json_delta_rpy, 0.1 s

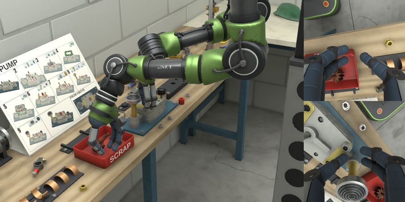R 411 71 893, 0 0 -100, -80 60 0, 22, tips 0 -20 146, 12 18 146, -12 19 147. L 373 353 892, 0 0 -100, 27 96 0, 20, tips 0 19 145, 12 -18 147, -12 -18 147. Base. Camera -284 1150 1578, 47 -75 -47, -86 -51 -3

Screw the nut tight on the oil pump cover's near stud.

{"right": {"position": {"x": 0.2, "y": 0.0, "z": -1.8}, "grip": 0.17}}
